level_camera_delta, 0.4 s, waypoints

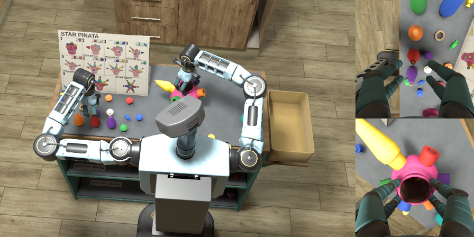R 101 1535 1120, -1 100 1, 70 0 72, 53, tips 18 -34 130, 19 35 131, -19 35 131, -19 -34 131. L -314 1558 1001, 2 100 0, -2 0 100, 48, tips 19 32 131, 19 -32 131, -19 -33 131, -19 32 131. Base. Camera 2566, 3 85 52, 100 -4 0

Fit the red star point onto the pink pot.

R501507499499500500485t500512498i502479496m502479496r502519496 L498512499500500502501t500500500i500499500m500500500r500500500
